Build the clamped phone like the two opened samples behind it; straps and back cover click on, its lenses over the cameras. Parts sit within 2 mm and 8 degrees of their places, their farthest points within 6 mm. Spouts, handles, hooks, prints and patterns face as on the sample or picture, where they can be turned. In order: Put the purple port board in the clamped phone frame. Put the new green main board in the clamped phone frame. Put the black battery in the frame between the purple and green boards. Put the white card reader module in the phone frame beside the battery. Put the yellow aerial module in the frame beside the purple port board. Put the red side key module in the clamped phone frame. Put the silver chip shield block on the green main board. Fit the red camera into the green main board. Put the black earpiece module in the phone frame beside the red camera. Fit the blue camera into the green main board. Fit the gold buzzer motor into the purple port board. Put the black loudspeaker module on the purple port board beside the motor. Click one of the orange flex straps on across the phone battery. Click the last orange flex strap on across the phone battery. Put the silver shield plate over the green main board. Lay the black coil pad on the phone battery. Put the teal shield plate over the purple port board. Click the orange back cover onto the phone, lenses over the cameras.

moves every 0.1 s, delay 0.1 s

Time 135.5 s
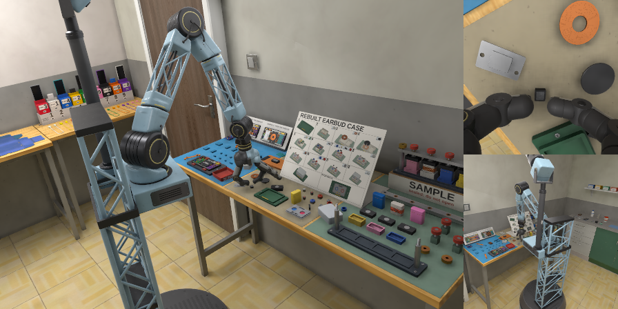C524 R501707630506600501598494518014t500480658i530622659m500517660r470625657e454530633

R499506500
R500504500
R500503500
hold
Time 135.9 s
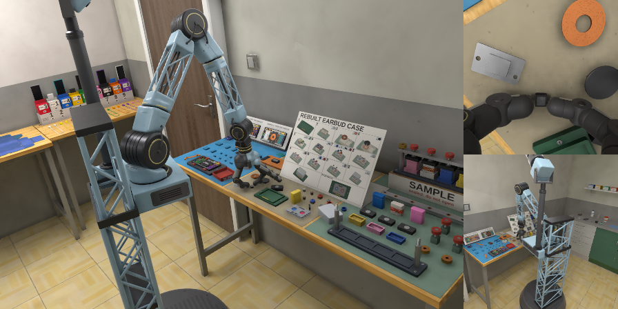C524 R501710630506600501598494517014t500480658i530622659m500517660r470625657e458532633

hold
hold
Rt500504500i500502498m500496500
Rt500505500m500495500
Rt500505500m500495500
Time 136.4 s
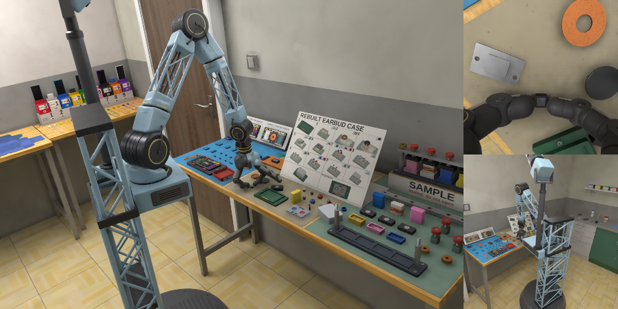C524 R501710630506600501598494517012t500481658i530622660m500516660r470625657e458532633

Rt500504500i500503497m500495500
Rt500499500m500499500
Rt500500499i500502498m500497498r500497503
Ri500501499r500494505
Rt500502499i500500499m500497498r500494505
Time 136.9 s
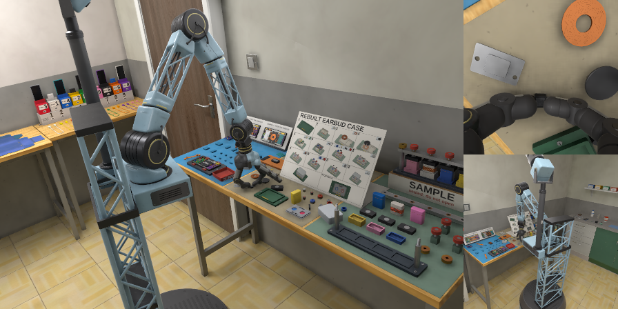C524 R501710630506600501598494517007t500483658i530621661m500513661r470625657e458532633

Ri500500499
Ri500501499r500496503
hold
hold
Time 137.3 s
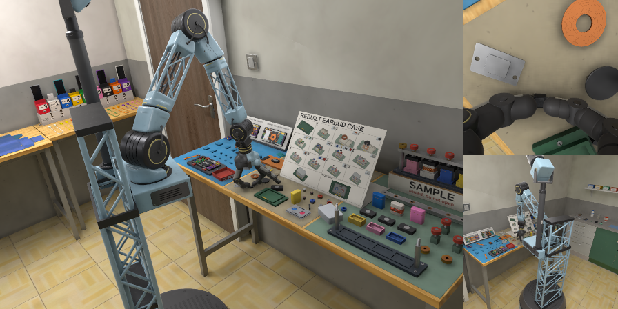C524 R501710630506600501598494517007t500483658i530616665m500513660r470618663e458532633

R500497500
R499492501500501500500
R494481506500504500500e473488501
R488471513500507500500e460482500
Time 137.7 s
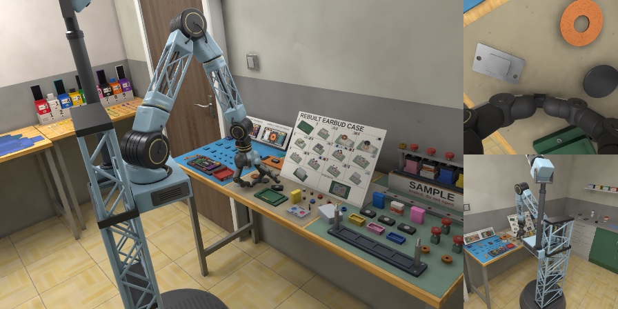C524 R501708630506600501599494516007t500483658i530616664m500513660r470616664e457531633

R480471521500511499500e454482501
R475476527500515500500e455485503
R473482530500517500500e459490504
R471488532499518500500e464494506
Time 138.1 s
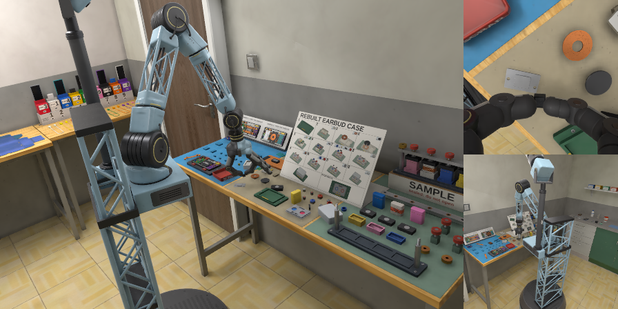C524 R493698637506600500600494502007t500483658i530616664m500513660r470616664e440525633

R469494534499519500500e469497508
R468498536500520500500e473500509
R468499536500521500500e475501509
R467500536500521500500e476502509
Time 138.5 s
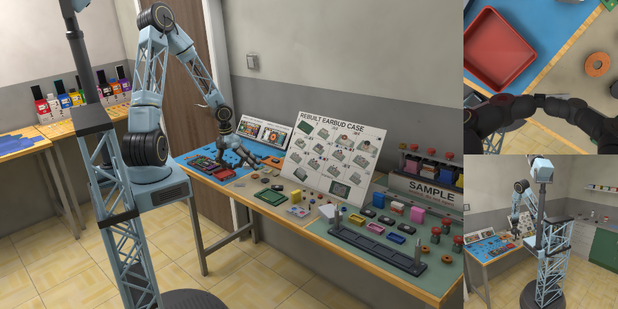C524 R480695652506600498596493473007t500483658i530616664m500513660r470616664e427523635

R466500537500521500500e478503508
R466500538501521500500e475504510
R465500538501522501500e468507514
R464503540501523501500e462513519
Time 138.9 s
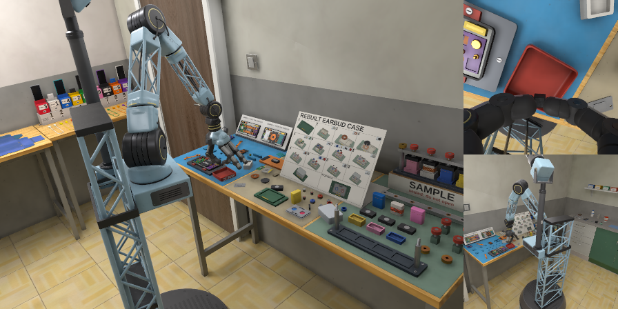C524 R467695665506600496586493449006t500483658i530616664m500513660r470616664e416524639

R463507540500522500500e461517521
R470514533500518500500e472518522
R480519522500512500500
R492517510501506500500
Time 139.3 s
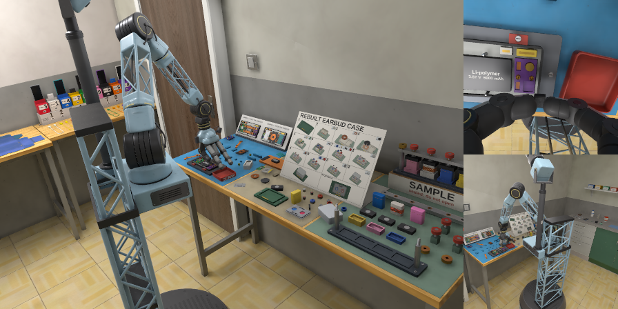C524 R452699681504600495566493425006t500483658i530616664m500513660r470616664e401530647

R498511503501503500500
hold
R500501499
R500500500
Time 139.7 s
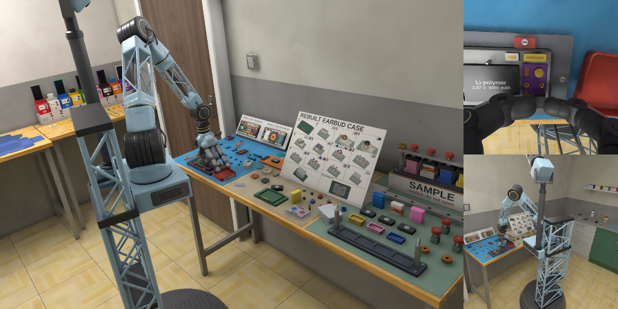C524 R451703683504600495562493422006t500483658i530616664m500513660r470616664e400534652

hold
hold
R500502501501500499500
R501504502502500499500
R501505501
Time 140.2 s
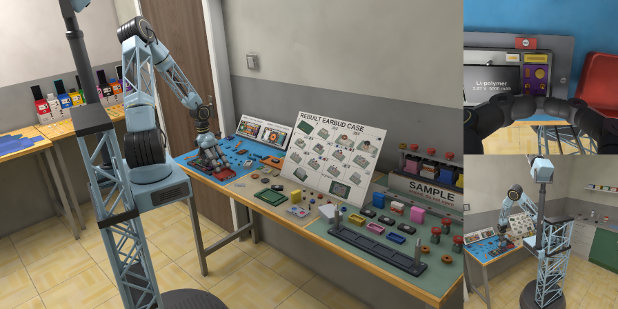C524 R451703683505600496563494422006t500483658i530616664m500513660r470616664e401534652

R500504500501500499500
R499503499
R499503499
R500503499
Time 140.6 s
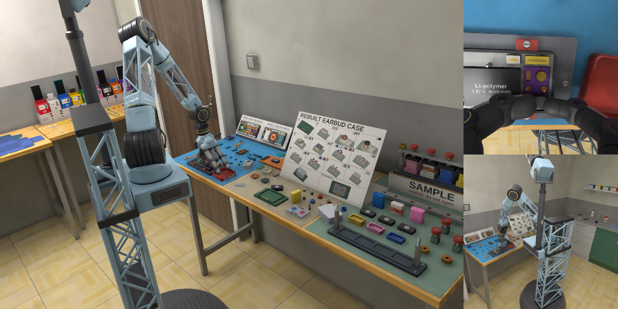C524 R451705683506600497563494422006t500483658i530616664m500513660r470616664e401535652

hold
hold
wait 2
Rt500501499i500502499m500499500
Rt500499500i500501500m500499500
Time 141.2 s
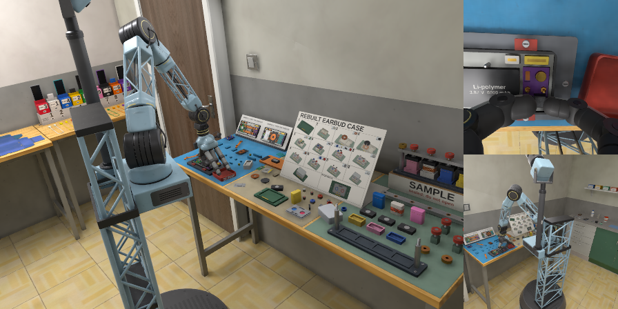C524 R451706683506600497562494422006t500483658i530616664m500513660r470616664e402535653

Rm500501500
hold
Rt500498500i500501500m500503500r500501499
Rt500499500i500504496m500503500r500505496
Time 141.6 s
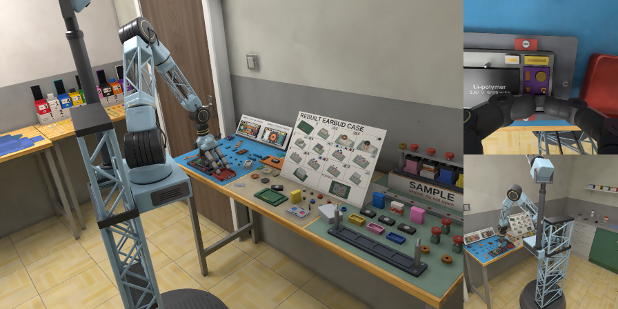C524 R451706683506600497562494422007t500482658i530617664m500513660r470616664e402535653

Ri500506495r500507495
Ri500507494r500506495
R500499500r500504497
R500497500i500502498r500502498
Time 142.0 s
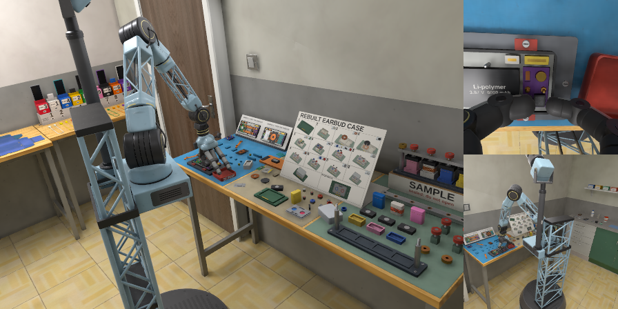C524 R451706683506600497562494422011t500482658i530622659m500516661r470622659e402535653

R500491500i500502498
R500483499
R500477499r500503497
R500475500r500503497
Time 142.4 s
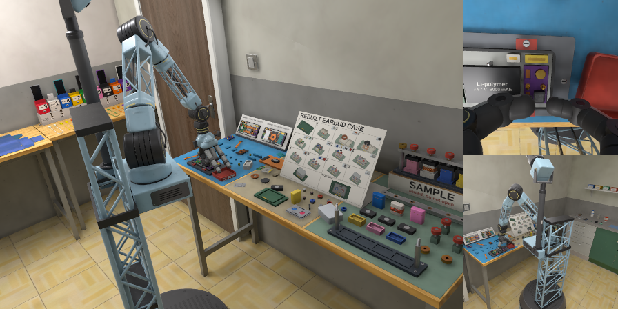C524 R451702683506600497562494422011t500481658i530622659m500516661r470621660e400533651

R500480500
R500487500r500505496
R500494500i500504497r500503497
Rr500505496
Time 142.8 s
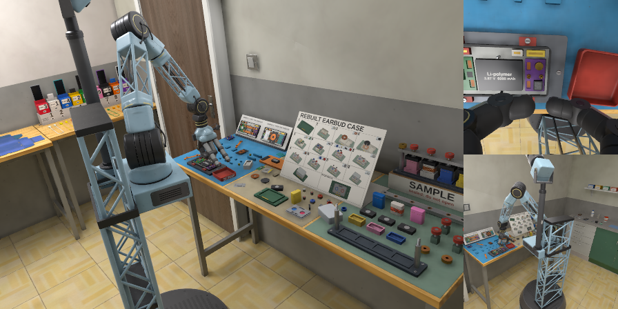C524 R450694683506600498562494422011t500481658i530622659m500516661r470621660e397529645

Ri500502498r500502498
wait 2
Rt500497503m500503503
Rt500482514m500518513
Rt500458521m500545520
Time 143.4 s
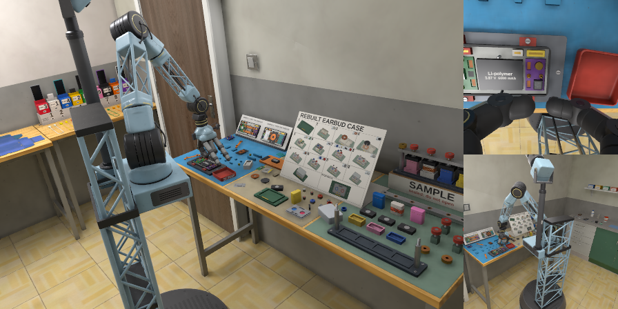C524 R451694683506600497562494422012t500481659i530625657m500516661r470625657e397528645

Rt500439517m500561516
Rt500444507m500556505
Rt500460497m500535497
Rt500479495
